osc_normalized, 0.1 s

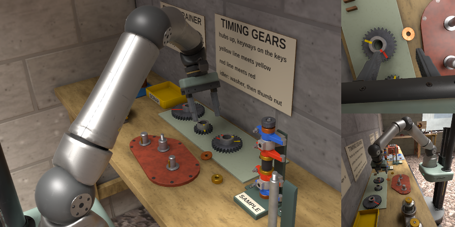R 528 229 105, -8 -43 -90, -98 18 0, 61. Camera -61 -683 701, 40 78 -47, 87 -49 -8

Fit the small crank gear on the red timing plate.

[0.032, 0.061, -0.036, -0.112, 0.012, 0.183, -0.10]
